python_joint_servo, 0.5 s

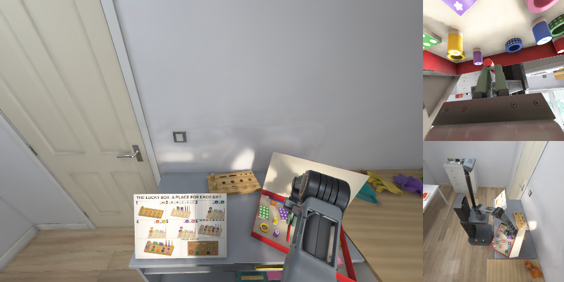R joints 31 54 84 -2 79 0, 411 -222 98, -52 29 -80, -51 -86 3, 10. Torso joints 578. Base. Camera 29 166 808, 85 1 -53, 1 -100 0
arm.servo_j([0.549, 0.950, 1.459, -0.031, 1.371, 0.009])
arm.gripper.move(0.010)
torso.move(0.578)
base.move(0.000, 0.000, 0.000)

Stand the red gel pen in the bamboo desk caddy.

arm.servo_j([0.312, 0.813, 1.454, -0.140, 1.110, 0.350])
arm.gripper.move(0.008)
